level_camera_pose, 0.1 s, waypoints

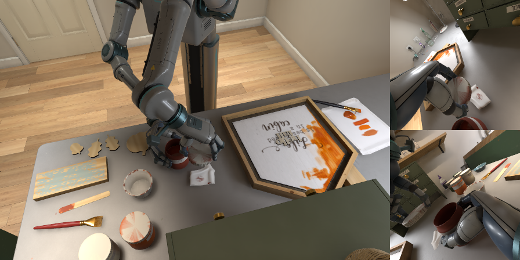R -88 622 414, 78 26 -57, -59 -1 -81, 67, tips 15 1 123, 21 84 123, 4 83 123, -13 83 120, -28 80 107. L -6 555 368, 1 100 0, -100 1 9, 66, tips 15 -4 123, 24 -85 123, 6 -86 123, -8 -29 64, -17 -31 56. Camera 673, -3 77 63, 100 4 0
R478656353578526443441499419067t500500500i500500500m500500500r500500500l500500500 L498639342501600500400501509066t500500500i500500500m500500500r500500500l500500500

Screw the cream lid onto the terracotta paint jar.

R478656353578527444442499418052t498519499i499489500m500493499r500495500 L494639347501600500400501502051t501476498i499512500m500512499r500500499l500500501
